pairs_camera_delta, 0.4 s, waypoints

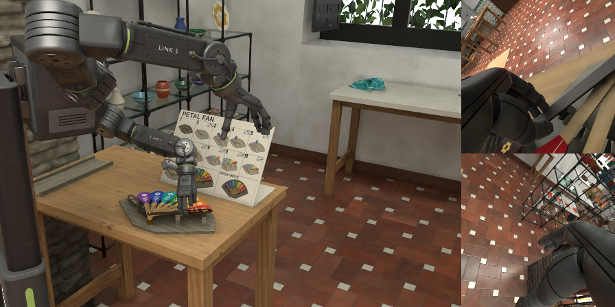R 27 -48 1076, -2 93 36, 85 -17 50, 81, tips 13 -10 103, 18 89 104, 3 90 105, -11 90 102, -24 88 86. L -150 188 1566, 6 94 32, 0 -32 95, 11, tips 13 -27 104, 20 -50 106, 5 -51 105, -9 -36 47, -18 -35 43. Base. Camera 1639, 2 -93 -36

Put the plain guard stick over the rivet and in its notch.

R: position x=+0 y=+0 z=+0 | L: position x=+1 y=+2 z=+0 rotation rx=+1.1 ry=+0.2 rz=-0.4 grip=-11 thumb thumb_x=+1 thumb_y=-11 thumb_z=-4 index index_x=-1 index_y=+6 index_z=-2 middle middle_x=+0 middle_y=+5 middle_z=-2 ring ring_x=+0 ring_y=+1 ring_z=+0 little little_x=+0 little_y=+0 little_z=+0 | base forward=+0 left=+0 turn_left=+0.0
